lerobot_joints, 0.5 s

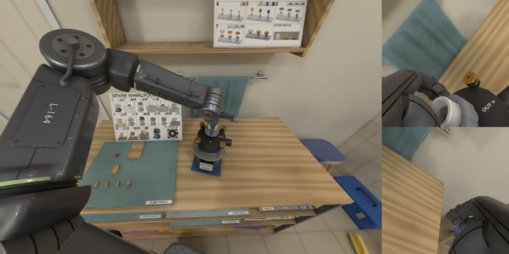R joints 28 104 -4 120 96 -72 30, 419 -385 383, 0 0 -100, 100 0 0, 81, tips 13 -10 103, 18 89 104, 3 90 105, -11 90 102, -24 88 86. L joints 122 25 -122 109 72 -62 92, 538 59 255, 0 0 -100, -100 -4 0, 52, tips 13 -7 105, 20 -71 105, 4 -71 105, -8 -34 51, -17 -33 46. Torso joints 719. Base. Head 18 42. Camera 132 24 616, 71 23 -67, 31 -95 0
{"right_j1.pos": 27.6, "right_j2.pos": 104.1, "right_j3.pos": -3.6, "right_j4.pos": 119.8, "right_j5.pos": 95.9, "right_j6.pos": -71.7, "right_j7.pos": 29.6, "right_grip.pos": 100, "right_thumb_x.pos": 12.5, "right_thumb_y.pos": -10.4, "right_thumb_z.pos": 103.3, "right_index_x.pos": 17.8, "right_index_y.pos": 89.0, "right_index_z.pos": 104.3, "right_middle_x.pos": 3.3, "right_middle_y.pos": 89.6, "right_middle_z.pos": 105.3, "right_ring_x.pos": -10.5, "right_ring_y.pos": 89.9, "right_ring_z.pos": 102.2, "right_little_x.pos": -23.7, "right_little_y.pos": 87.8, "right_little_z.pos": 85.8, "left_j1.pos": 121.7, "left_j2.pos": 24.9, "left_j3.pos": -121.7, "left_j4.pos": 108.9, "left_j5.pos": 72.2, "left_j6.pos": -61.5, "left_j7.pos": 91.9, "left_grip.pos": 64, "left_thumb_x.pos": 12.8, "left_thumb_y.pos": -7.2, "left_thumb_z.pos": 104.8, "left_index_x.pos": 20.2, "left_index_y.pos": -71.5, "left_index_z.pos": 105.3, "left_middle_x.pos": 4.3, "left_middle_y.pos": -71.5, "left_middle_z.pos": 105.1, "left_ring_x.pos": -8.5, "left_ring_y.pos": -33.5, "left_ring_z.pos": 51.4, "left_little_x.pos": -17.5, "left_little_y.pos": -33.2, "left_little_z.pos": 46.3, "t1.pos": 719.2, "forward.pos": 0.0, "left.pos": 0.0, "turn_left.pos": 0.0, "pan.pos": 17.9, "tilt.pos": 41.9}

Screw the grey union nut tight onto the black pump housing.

{"right_j1.pos": 27.9, "right_j2.pos": 104.0, "right_j3.pos": -3.9, "right_j4.pos": 119.9, "right_j5.pos": 95.9, "right_j6.pos": -71.7, "right_j7.pos": 29.5, "right_grip.pos": 100, "right_thumb_x.pos": 12.5, "right_thumb_y.pos": -10.3, "right_thumb_z.pos": 103.3, "right_index_x.pos": 17.8, "right_index_y.pos": 89.0, "right_index_z.pos": 104.3, "right_middle_x.pos": 3.3, "right_middle_y.pos": 89.6, "right_middle_z.pos": 105.3, "right_ring_x.pos": -10.6, "right_ring_y.pos": 89.9, "right_ring_z.pos": 102.2, "right_little_x.pos": -23.7, "right_little_y.pos": 87.8, "right_little_z.pos": 85.8, "left_j1.pos": 108.5, "left_j2.pos": 37.8, "left_j3.pos": -109.1, "left_j4.pos": 97.7, "left_j5.pos": 108.9, "left_j6.pos": -44.3, "left_j7.pos": -8.7, "left_grip.pos": 48, "left_thumb_x.pos": 12.9, "left_thumb_y.pos": -16.0, "left_thumb_z.pos": 104.6, "left_index_x.pos": 18.9, "left_index_y.pos": -66.6, "left_index_z.pos": 105.4, "left_middle_x.pos": 5.6, "left_middle_y.pos": -65.5, "left_middle_z.pos": 105.3, "left_ring_x.pos": -8.4, "left_ring_y.pos": -34.5, "left_ring_z.pos": 48.3, "left_little_x.pos": -17.9, "left_little_y.pos": -34.2, "left_little_z.pos": 44.2, "t1.pos": 719.4, "forward.pos": 0.0, "left.pos": 0.0, "turn_left.pos": 0.0, "pan.pos": 17.9, "tilt.pos": 41.9}
